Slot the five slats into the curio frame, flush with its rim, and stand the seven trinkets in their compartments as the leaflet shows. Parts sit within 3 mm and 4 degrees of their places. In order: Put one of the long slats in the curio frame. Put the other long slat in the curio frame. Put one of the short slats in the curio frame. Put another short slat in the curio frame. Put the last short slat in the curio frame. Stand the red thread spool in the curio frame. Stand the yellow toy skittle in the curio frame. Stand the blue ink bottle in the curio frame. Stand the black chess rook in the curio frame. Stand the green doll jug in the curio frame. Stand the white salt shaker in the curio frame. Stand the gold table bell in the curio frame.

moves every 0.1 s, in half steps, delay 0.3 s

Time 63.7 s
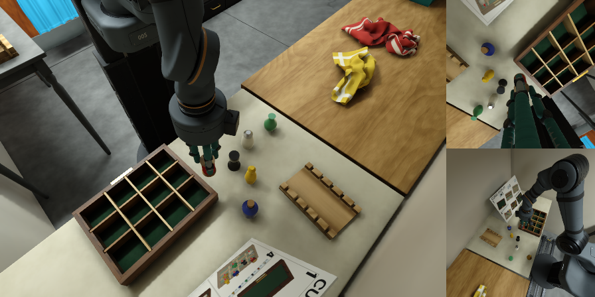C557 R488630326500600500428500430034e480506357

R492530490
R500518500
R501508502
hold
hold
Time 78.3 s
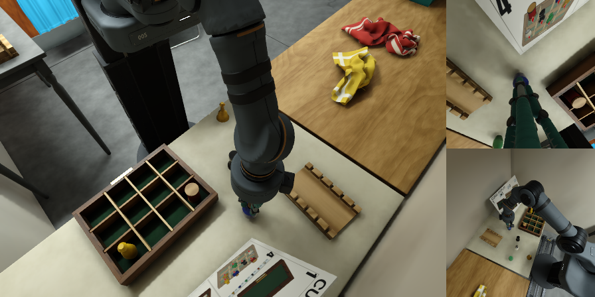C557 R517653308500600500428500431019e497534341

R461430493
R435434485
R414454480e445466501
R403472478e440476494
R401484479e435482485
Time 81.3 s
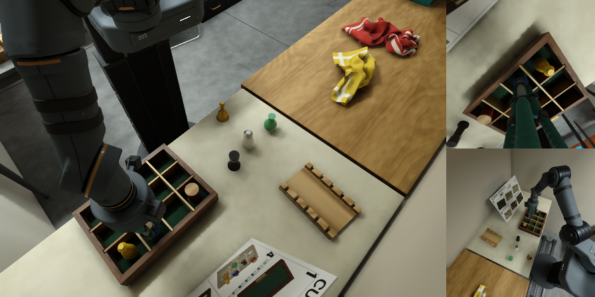C557 R455651295500600500428500431018e455528328

hold
hold
hold
hold
hold
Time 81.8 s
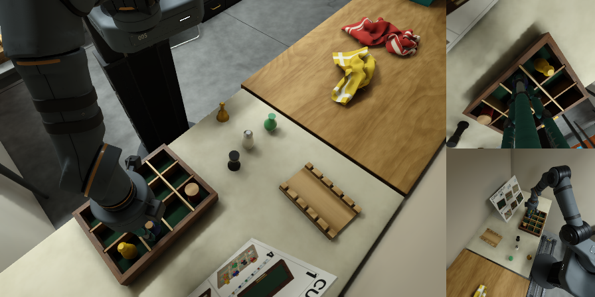C557 R455651295500600500428500431035e454528328

hold
R500490500
R500470500
R510458511
R530456530
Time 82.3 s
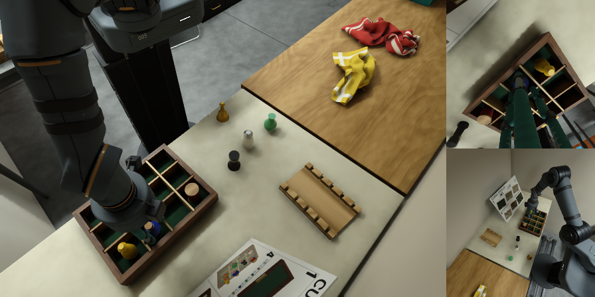C557 R455651295500600500428500431047e455529328

R551466547
R567480561
R573492567
R574498569
R574498569
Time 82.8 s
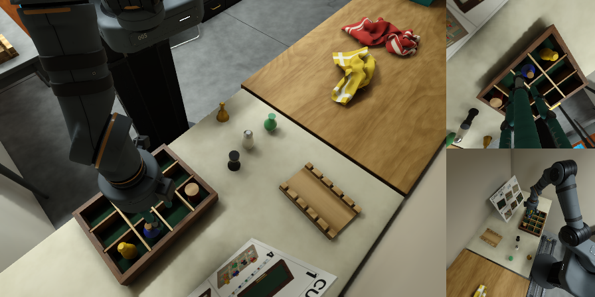C557 R463641302500600499428500431047e459520335

R574498569
R574500569
R571502568
R571502566
R570502564
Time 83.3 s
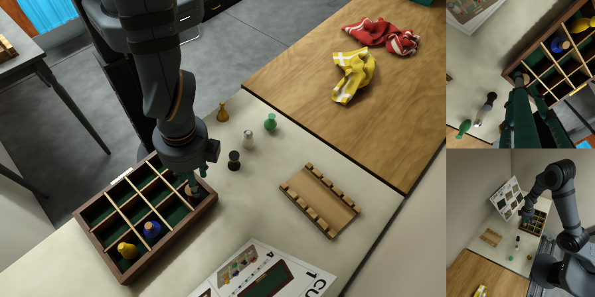C557 R483640321500600499428499431047e475514345

R568504563
R562506558
R546510545
R526516525
R510516509
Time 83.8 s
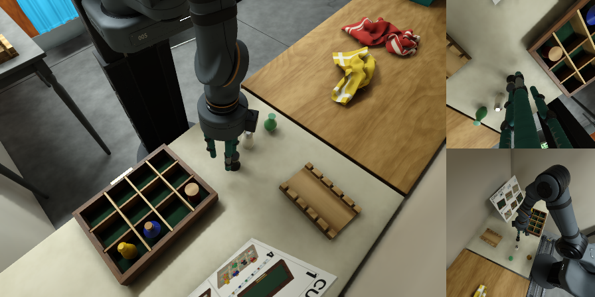C557 R502641339500600499428499431047e491512356

R503510501
R500504500
hold
hold
hold
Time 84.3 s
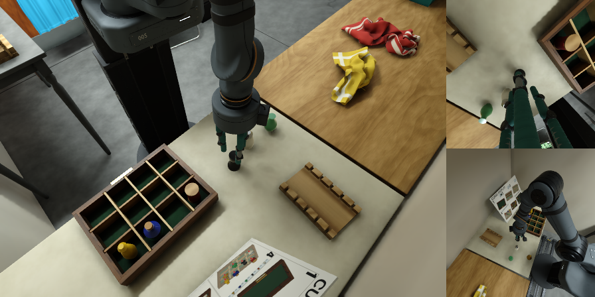C557 R507645344500600500428500431047e498514359

R497518497
R497534497
R499538496
R499532498
R500518500
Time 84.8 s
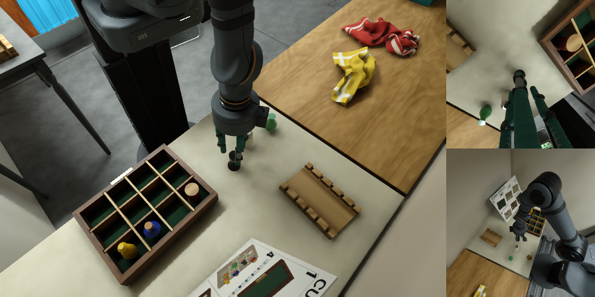C557 R507647343500600500428500431047e498516358

hold
hold
R500500500500500500460
R500500500500500500460
R500500500500500500460
R500500500500500500461
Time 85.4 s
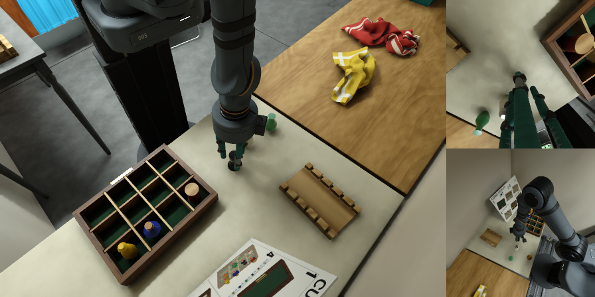C557 R507653343500600500428500431047e500521354

hold
hold
hold
hold
R500496500
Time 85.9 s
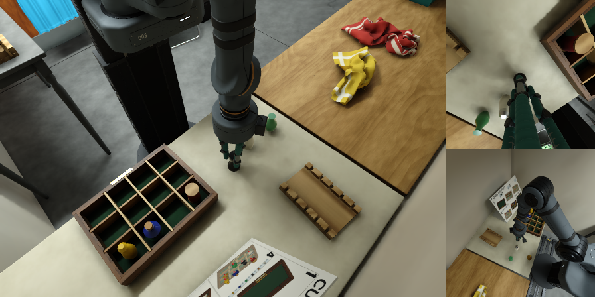C557 R507653343500600500428500431029e500521354

R500478500
R496458499
R483436494
R465424485
R441432473
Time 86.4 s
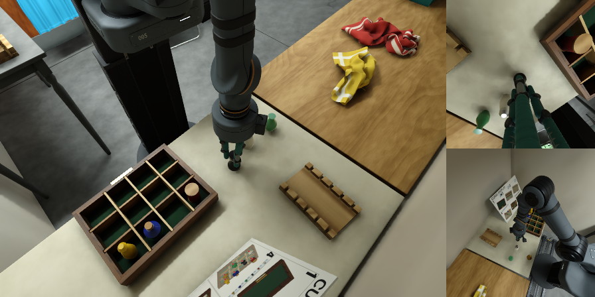C557 R507651343500600500428500431028e500519355

R423450464
R412470457
R407484455
R405494456501500502500
R406500458
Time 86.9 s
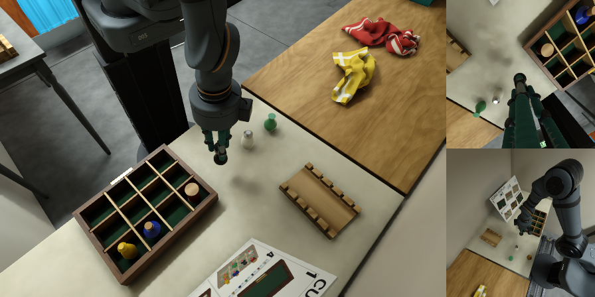C557 R495634338501600500428500430028e485506360

R408504457
R412508457
R418516462
R431522468
R459526481
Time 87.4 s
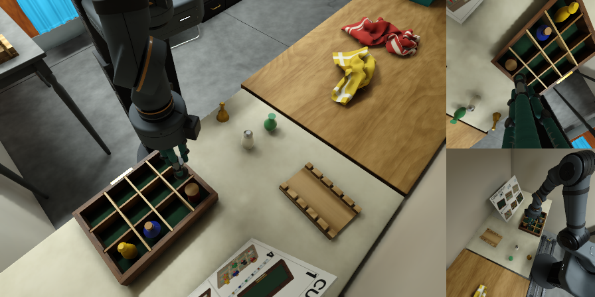C557 R470632326500600500428500430028e466505352

R485526493
R499518498
R502508499
hold
hold
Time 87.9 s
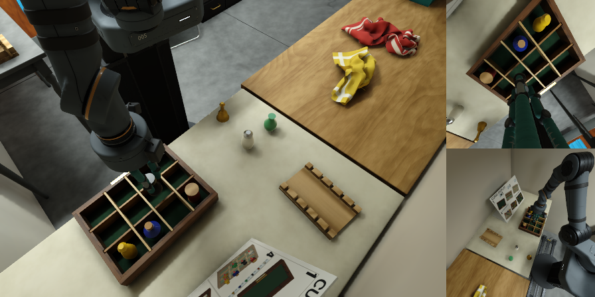C557 R455638319500600501428500431028e455510343

R500500500
hold
hold
R501518502
R501536502
R502544499
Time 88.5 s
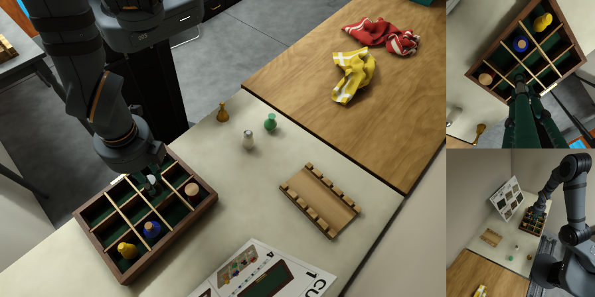C557 R455639319500600500428500431028e455511342

R502540499
R500530500
R498520501
R500510500
hold
